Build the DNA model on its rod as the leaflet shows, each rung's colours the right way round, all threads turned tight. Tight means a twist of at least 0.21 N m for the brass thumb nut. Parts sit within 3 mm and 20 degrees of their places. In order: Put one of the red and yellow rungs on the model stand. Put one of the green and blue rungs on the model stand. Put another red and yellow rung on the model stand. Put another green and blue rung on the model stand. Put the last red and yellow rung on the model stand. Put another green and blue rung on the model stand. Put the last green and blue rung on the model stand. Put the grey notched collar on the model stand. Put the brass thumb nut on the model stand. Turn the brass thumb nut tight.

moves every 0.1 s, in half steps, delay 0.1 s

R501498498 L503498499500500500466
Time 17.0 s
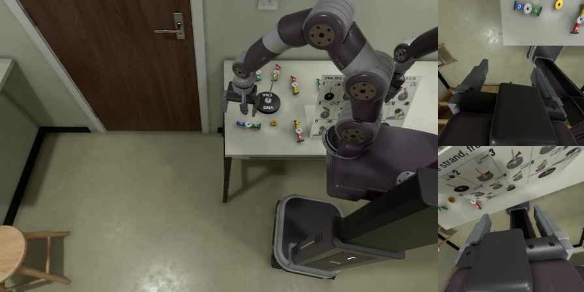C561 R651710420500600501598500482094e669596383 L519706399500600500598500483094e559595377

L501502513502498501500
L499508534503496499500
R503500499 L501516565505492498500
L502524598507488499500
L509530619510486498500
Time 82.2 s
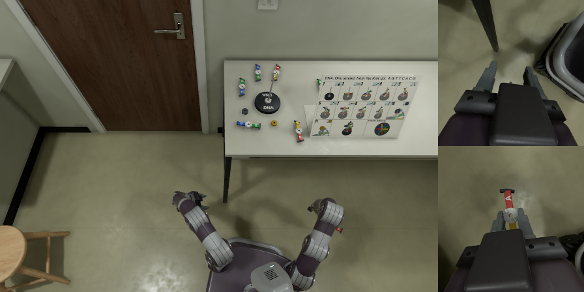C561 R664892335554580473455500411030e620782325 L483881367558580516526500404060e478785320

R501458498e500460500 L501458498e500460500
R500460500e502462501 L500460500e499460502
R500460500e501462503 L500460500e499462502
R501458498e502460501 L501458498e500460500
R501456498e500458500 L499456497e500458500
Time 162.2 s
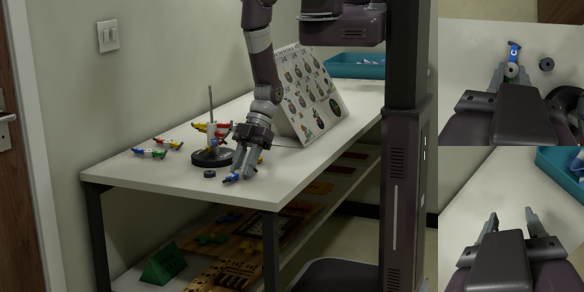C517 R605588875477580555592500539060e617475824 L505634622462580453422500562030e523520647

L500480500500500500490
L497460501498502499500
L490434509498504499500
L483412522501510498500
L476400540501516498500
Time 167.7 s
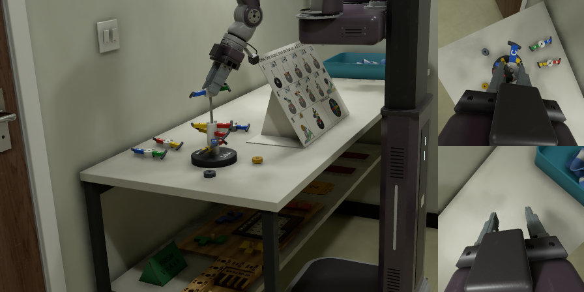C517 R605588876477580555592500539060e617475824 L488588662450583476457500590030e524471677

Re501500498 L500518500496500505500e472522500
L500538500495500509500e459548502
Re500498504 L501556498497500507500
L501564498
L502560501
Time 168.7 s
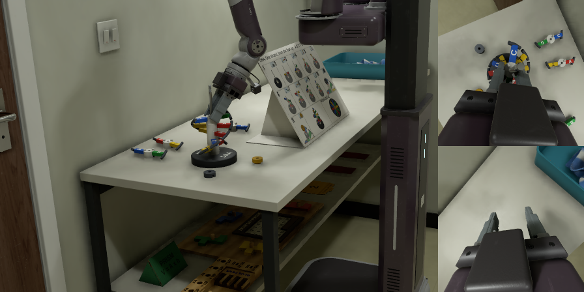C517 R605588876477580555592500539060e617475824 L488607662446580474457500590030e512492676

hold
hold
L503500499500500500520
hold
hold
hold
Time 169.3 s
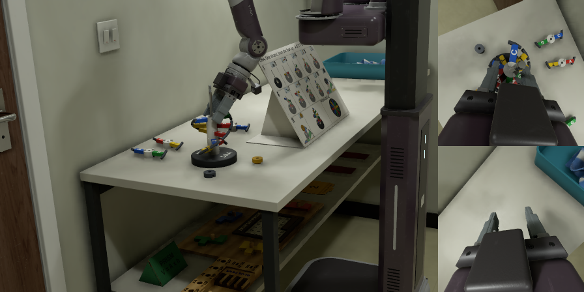C517 R605588876477580555592500539060e617475824 L488607662446580474457500590050e512492676

L504492501
L512478507
L520466510500500500510
L525460514501502498500
L515464523500512494500
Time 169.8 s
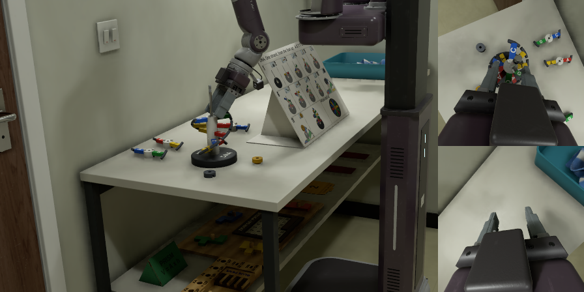C517 R605588876477580555592500539060e617475824 L491602664446580474457500590060e515486679

L495474537500528489500
L476488540499538485500
L465502536500540483500
L461510530497538484500
L451514528497538486500
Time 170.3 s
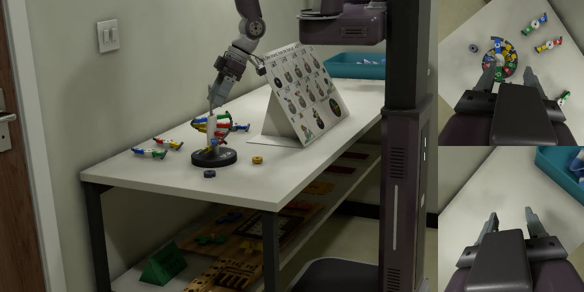C517 R606588876477580555592500539060e617475824 L489598672450586486480504598060e516479680

L444522530497538484500
L451522529496538482500
L457518529496536482500
L462516526496534483500
L462518528496534483500
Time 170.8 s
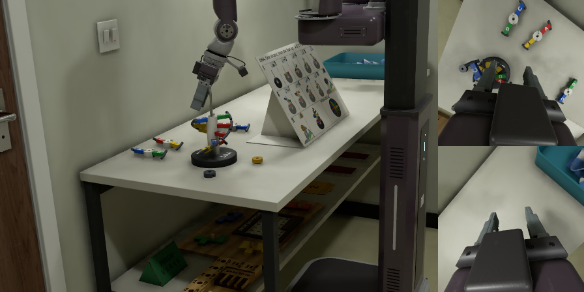C517 R605588876477580555592500539060e617475824 L475603681463593498518509598060e509481683

L451526535493536480500
L438536545491542473500
Re501500498 L429542557492548469500e439554537
L434546561494546470500
L447550557495540474500
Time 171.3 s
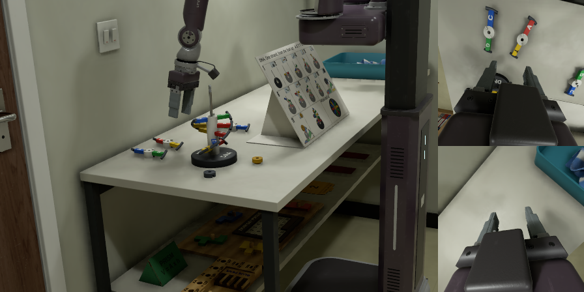C517 R605588876477580555592500539060e617475824 L460612693486599501555507583060e496494691

L464548544497530480500
L481540527499520487500
L492532514500510494500
L498524506
L500516500
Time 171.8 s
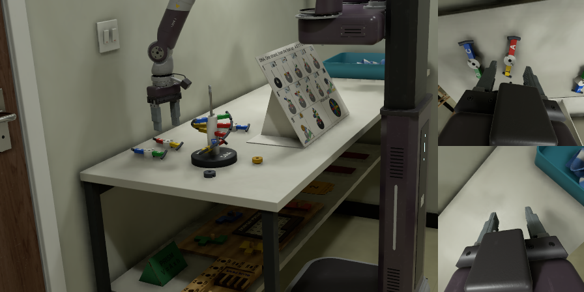C517 R605588876477580555592500539060e617475824 L453623701501600500572500570060e492509695

L503510499
L501504498
L500500500500502500500
hold
hold
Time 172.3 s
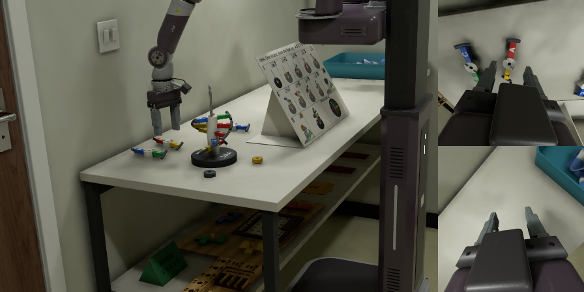C517 R605588876477580555592500539060e617475824 L452625702500600500572500569060e492511695

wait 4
L503498497
hold
hold
hold
L502516494500498500500
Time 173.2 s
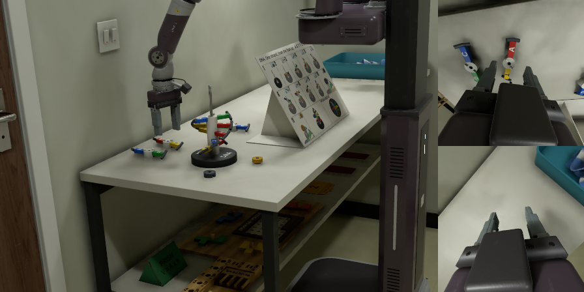C517 R605588876477580555592500539060e617475824 L453625701500600500572500569060e492511695

L504532491
L504540491
L500538494501498503500
L501530496
L501520496
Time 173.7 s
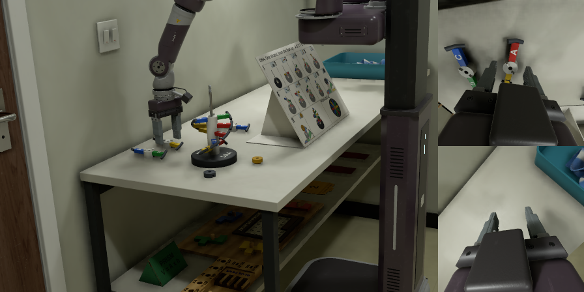C517 R605588876477580555592500539060e617475824 L453633700500600500571500570060e491518695

L501510498
hold
hold
hold
L503498499500500500460
L503498499500500500460
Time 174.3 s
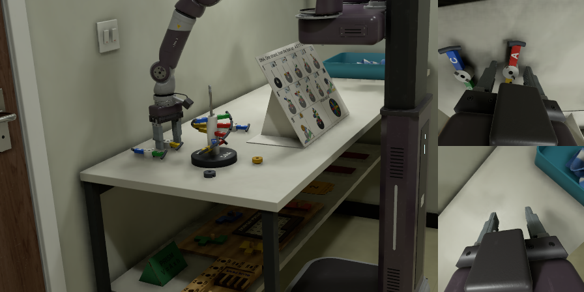C517 R605588876477580555592500539060e617475824 L453636700500600500571500570060e491521694

L501498498500500500460
L501498498500500500469
hold
hold
L501490498
L500474500
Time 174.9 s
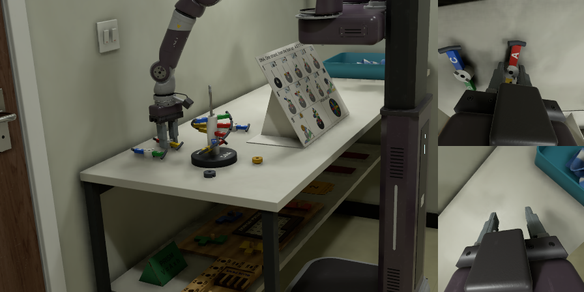C517 R605588876477580555592500539060e617475824 L453636700500600500571500570031e491520694

L505458504500488500500
L515448512500470500500
L523458519500454500500
L529482524501444498500
L531502525501438498500
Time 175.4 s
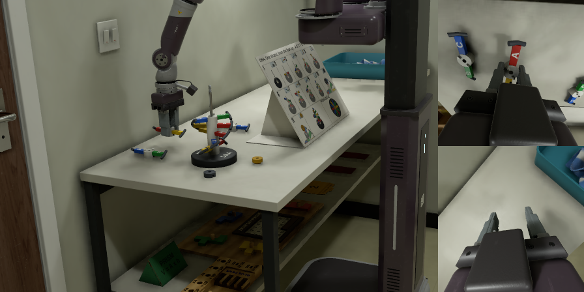C517 R605588876477580555592500539060e617475824 L456626703499600500551500586031e493509697

L529508526500438500500
L528510523500444500500
L523512519500454500500
L517518513503468499500
L509522505502482501500
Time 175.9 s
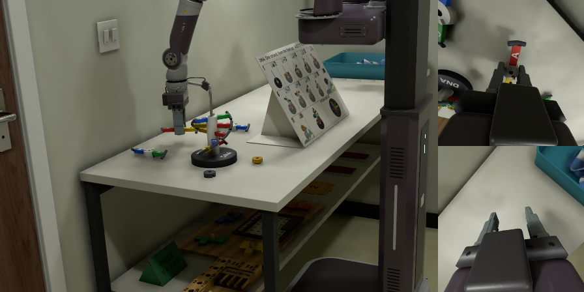C517 R605588876477580555592500539060e617475824 L463629710500600499504501600031e494511702

L504518500500492500500
L503512499
L503506499
L501502498
hold
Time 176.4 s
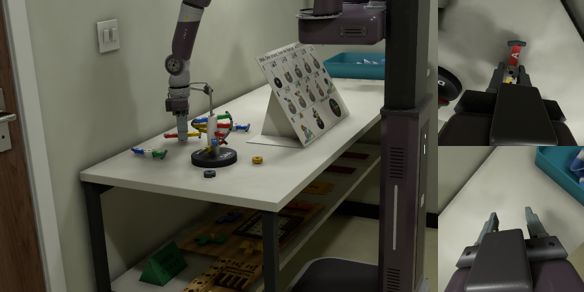C517 R605588876477580555592500539060e617475824 L464633710500600500498500600031e494514702

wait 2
L501504498
L503508499
L503510499
L501510498
L501510498
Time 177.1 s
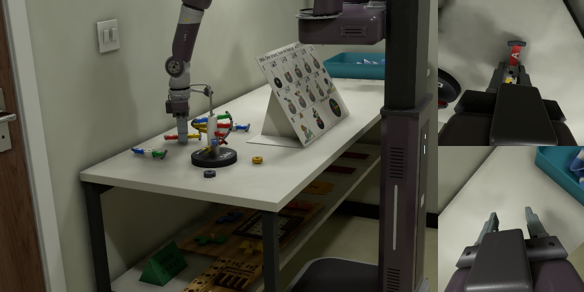C517 R605588876477580555592500539060e617475824 L464635710500600500498500600031e494516702

L501510498
L501498498
hold
hold
hold
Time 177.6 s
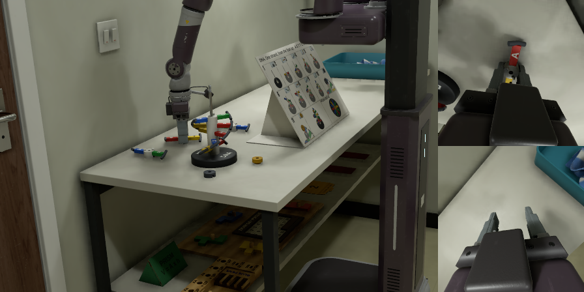C517 R605588876477580555592500539060e617475824 L464636710500600500498500600031e494517702

hold
hold
L501498498500500500519
hold
hold
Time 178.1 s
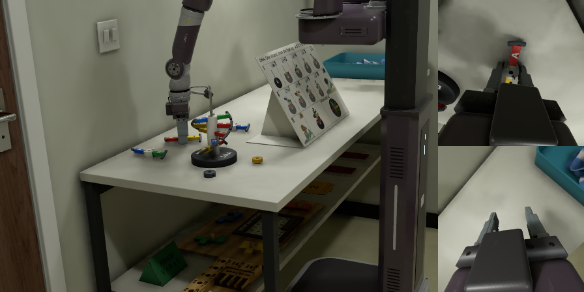C517 R605588876477580555592500539060e617475824 L464636710500600500498500600050e494516702

hold
hold
L501486498
L501468498502500501510
L503444499502500505500
L509428499502500511500
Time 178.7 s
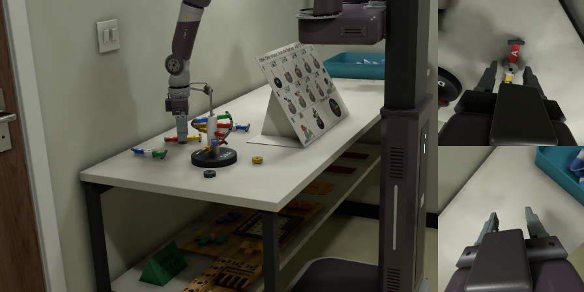C517 R605588876477580555592500539060e617475824 L464630710498600501498499600060e495510702

L513442500506502524500
L519474501510504536500
L525496503511502545500e536490501
L528500506508500548500e540506508
L528496504501498548500
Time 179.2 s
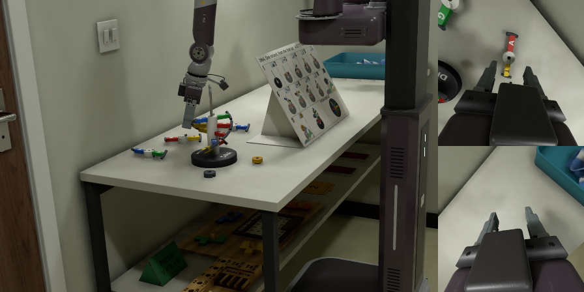C517 R605588876477580555592500539060e617476824 L469623711466594508501492600060e503501703

L524492498493494547500
L514498492490494539500
L499510491490496526500
L488516491492496514500
L489516494497498507500
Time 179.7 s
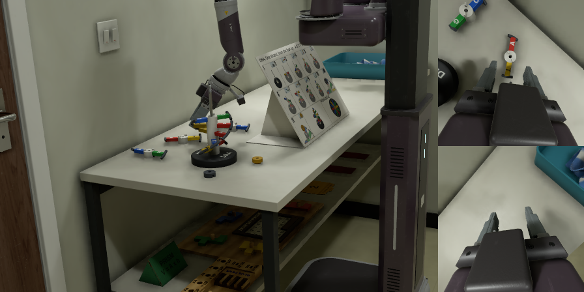C517 R605588876477580555592500539060e617475824 L471624710440580499498500600060e508508710

L493510497
L494506498500500500500
hold
hold
L501500498
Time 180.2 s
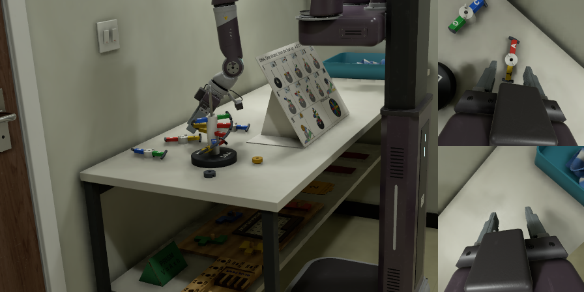C517 R605588876477580555592500539060e617475824 L470626710439579499498500600060e507511710

hold
hold
L499500497
L491512496
L480524497
L475530497
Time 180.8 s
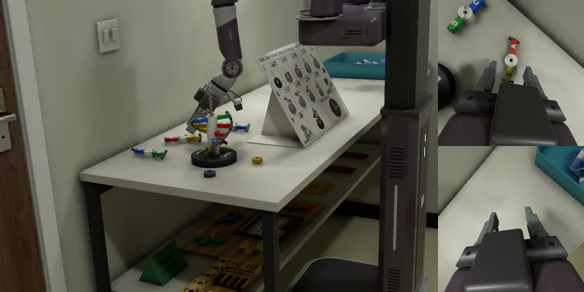C517 R605588876477580555592500539060e617475824 L468628710439579499498500600060e506514710

L477530500
L484524498
L488516498
L494506498
hold
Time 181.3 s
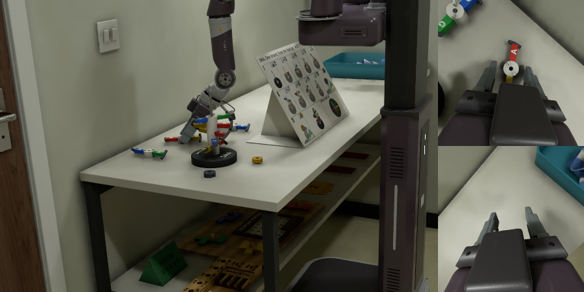C517 R605588876477580555592500539060e617475824 L463634710439579499498500600060e505520709

hold
L501500498500500500460
L501500498500500500460
L501498498500500500460
L501498498500500500470
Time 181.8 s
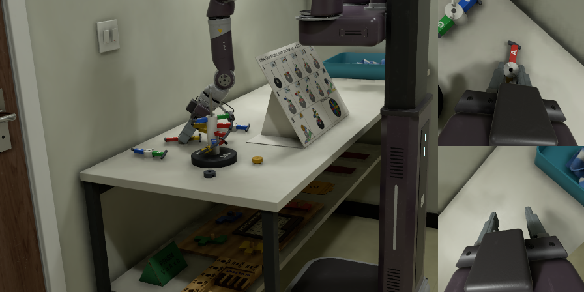C517 R605588876477580555592500539060e617475824 L463635710439579499498500600030e504520709

hold
hold
L501488498
L500470496502498501500
L500444487502494501500
L500416477499486502500
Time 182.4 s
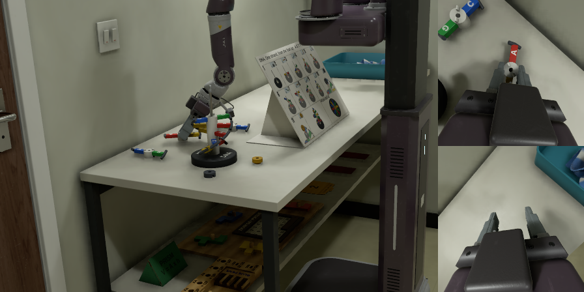C517 R605588876477580555592500539060e617475824 L463630710439579499497499600030e505517708

L504396461499476502500
L509388441499466502500
L516388429499460504500
L523392423497458503500
L528394421497456503500
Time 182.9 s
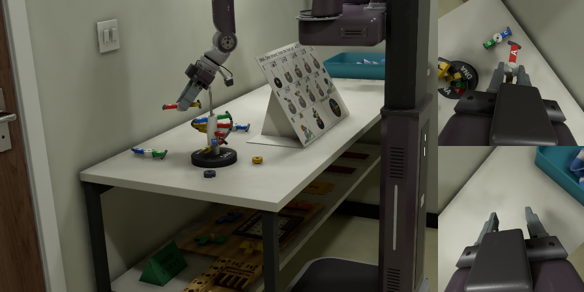C517 R605588876477580555592500539060e617475824 L466600695441578480468499595030e510486703

L533396418499454504500
L541404415500454504500
L551410410501452503500
L565428407500448500500
L577452409501448496500
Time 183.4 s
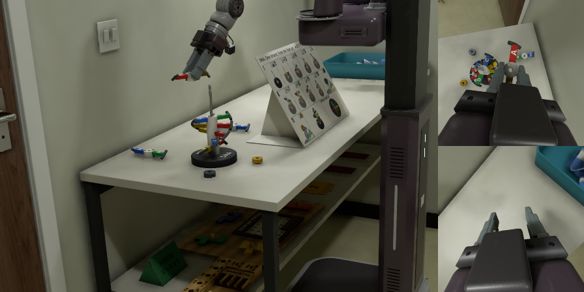C517 R605588876477580555592500539060e617475824 L478576673452577458432497573030e522464694

L576476422502452494500
L566496439500462494500
L547510460500474496500
L528516476500482496500
L516516487
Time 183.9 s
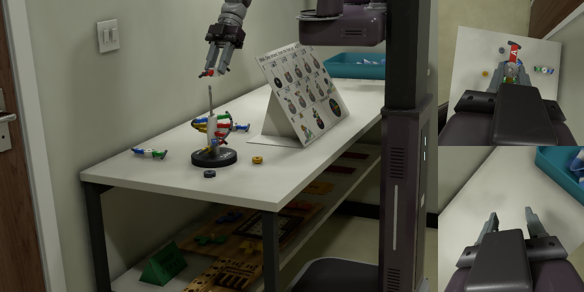C517 R605588876477580555592500539060e617475824 L493574659468579448414499550030e524460689

L507512494
L503508497
L501502498502498501500
L501500498
hold
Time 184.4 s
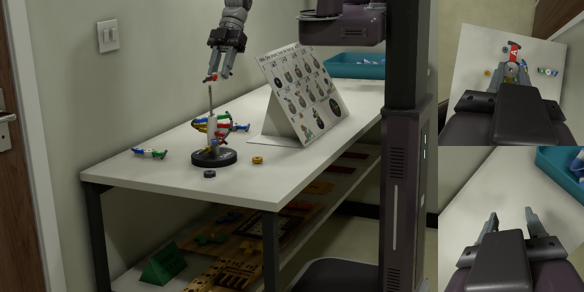C517 R605588876477580555592500539060e617475824 L494577658471580447412500548030e522462688

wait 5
L498500499
L495502502
L492502504503500499500
L490502503
L490504503503500499500
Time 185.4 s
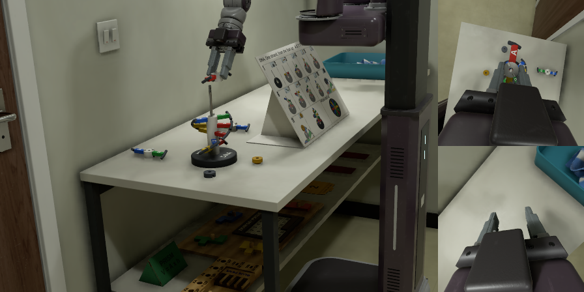C517 R605588876477580555592500539060e617475824 L493577659471580448412500548030e521463688

L490504503503500499500
L490502503503500499500
L490502503503500499500
L492504504503500499500
L492504504503500499500
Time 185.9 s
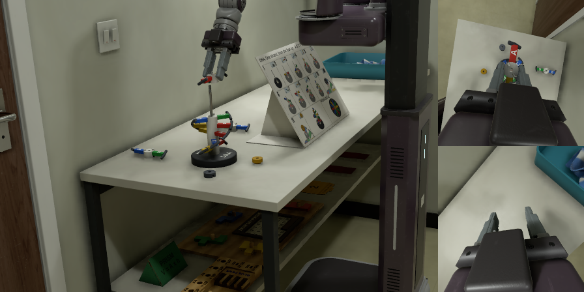C517 R605588876477580555592500539060e617475824 L490578660472582449412500548030e520463689

L490502503
L492502504503500499500
L495506502
L498508499
L501510498
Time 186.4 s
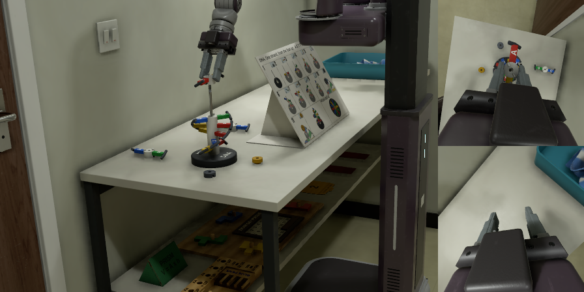C517 R605588876477580555592500539060e617475824 L488579662473583451412500547030e518464689

L501512498
L501510498
L501510498
L501510496
L500510496
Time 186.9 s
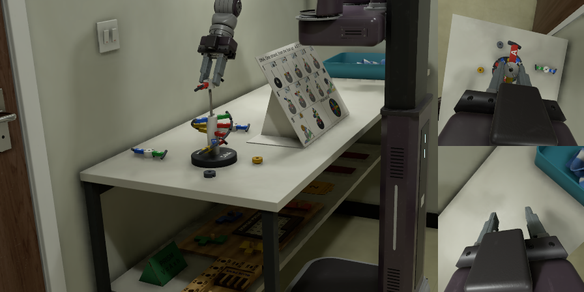C517 R605588876477580555592500539060e617475824 L488582662473583451412500547030e516467689

L500510496
L500510496
L500512496
L500512496
L498512495
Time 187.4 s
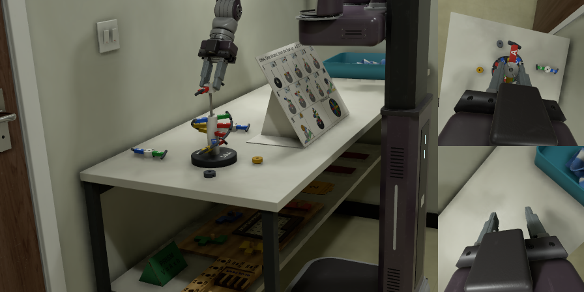C517 R605588876477580555592500539060e617475824 L488586662473583451412500548030e515470689

L498512495
L498508495
hold
hold
L501514496495500502500
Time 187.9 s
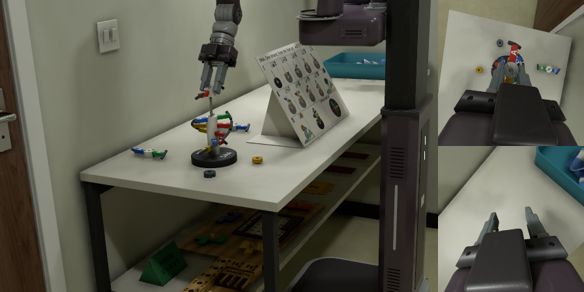C517 R605588876477580555592500539060e617475824 L488588662473583451412500547030e514471689

L501528498490500505500
L501544498
L503550499
L501544498
L501534498
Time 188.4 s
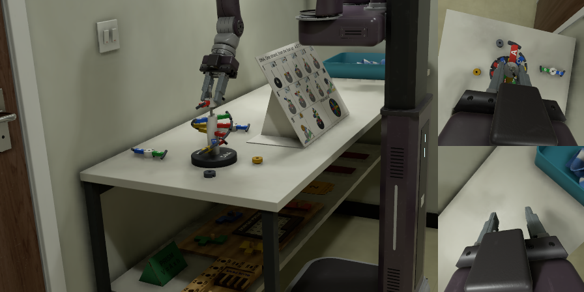C517 R605588876477580555592500539060e617475824 L488597662472580447412501547030e508483692

L503524499
L503516499
L501508498
hold
hold
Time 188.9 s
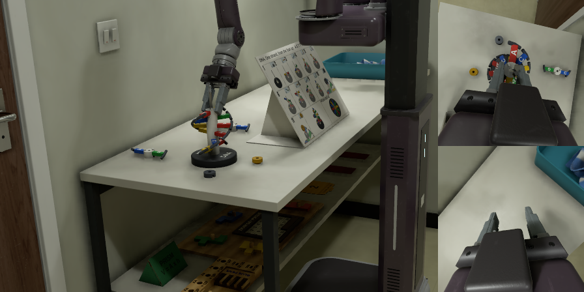C517 R605588876477580555592500539060e617475824 L488602662472580447412500547030e507487692

hold
L501500498500500500500
hold
hold
hold
L501500498500500500520
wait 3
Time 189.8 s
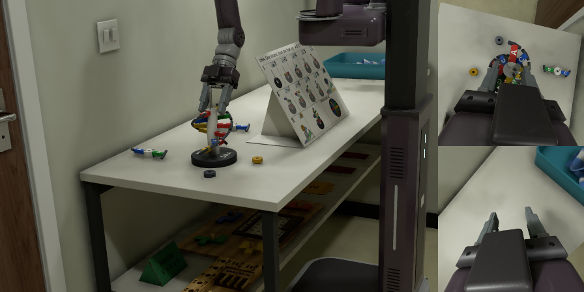C517 R605588876477580555592500539060e617475824 L488602662471580447412500547050e507487693

L502494501
L507480509
L512468519502500501510
L514462526502502501500
L510466536503508499500
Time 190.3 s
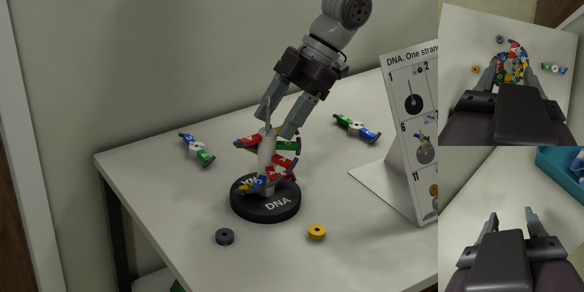C533 R728629600509580559599500486060e711516549 L520637480448580470450500586060e553522495

L527478548505522495500
L528492564508532490500
L525508567510538488500
L520520563510538488500
L519524559508536486500
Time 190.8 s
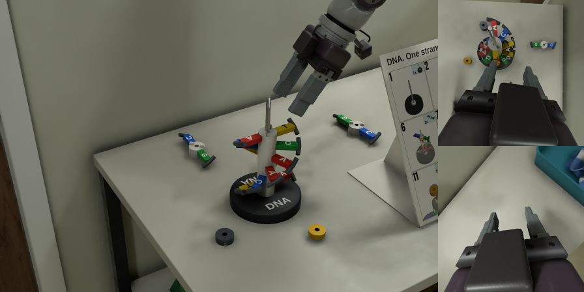C533 R728629600509580559599500486060e711516549 L527637495449585490475497597060e561518497

L524526563510538486500
L534532573511546482500
L544536581510554478500
L555540587508560476500
L564540584503562475500
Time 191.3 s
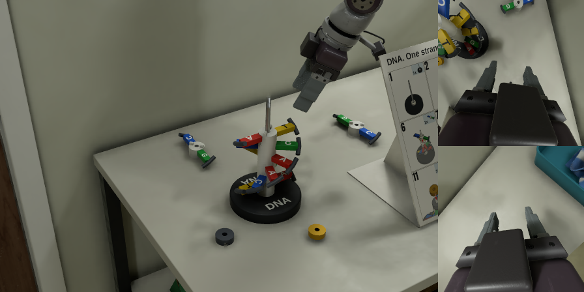C533 R728629600509580559599500486060e711516549 L537645516465592515517490598060e563523499

L573540576495562474500
L577538563487562476500
L579538550480562479500
L578536538474558482500
L573536529475552486500
